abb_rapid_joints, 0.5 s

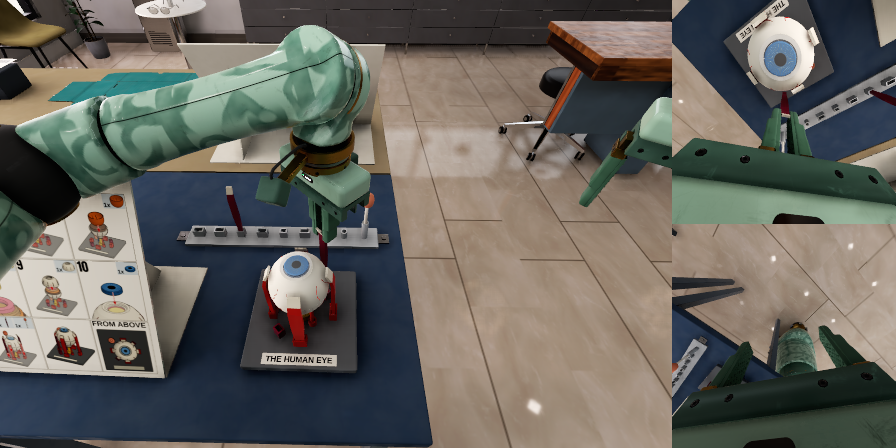R joints 143 65 -123 111 -108 108 -140, 455 -352 220, 1 -1 -100, -56 -83 0, 93. L joints 95 15 -77 96 131 -128 -99, 476 27 153, 0 1 -100, 70 71 1, 10. Torso joints 256. Base. Camera 180 2 489, 67 2 -74, 3 -100 0
T_ROB_R: MoveAbsJ [142.8,65.5,-123.4,110.6,-108.4,108.3,-140.3], vmax, fine, tool0;
T_ROB_R: g_MoveTo 93.1;
T_ROB_L: MoveAbsJ [94.6,15.5,-77.0,96.4,130.8,-128.4,-98.8], vmax, fine, tool0;
T_ROB_L: g_MoveTo 10.3;
Set_torso [256.2];
Set_base [0.0,0.0,0.0];

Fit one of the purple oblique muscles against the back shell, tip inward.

T_ROB_L: MoveAbsJ [94.7,15.6,-77.3,97.6,130.9,-128.1,-98.0], vmax, fine, tool0;
T_ROB_L: g_MoveTo 7.3;
Set_base [-0.1,0.0,0.0];
